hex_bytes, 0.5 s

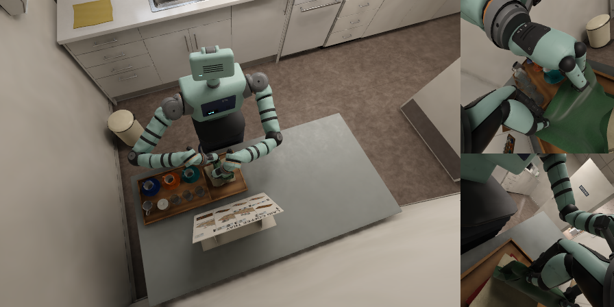R -104 1088 422, 9 100 3, 95 -9 31, 0, tips 12 27 105, 17 39 104, 5 41 106. L -77 1088 337, 11 99 3, 94 -12 32, 0, tips 15 -29 105, 18 -40 105, 4 -37 105. Base. Camera 2066, -2 92 40, 100 2 0

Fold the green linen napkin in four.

7FA9B06AD8D680D801FFF8008008008008008008008008008019BC6BB90E8127FCFFF800800800800800800800800800800800800
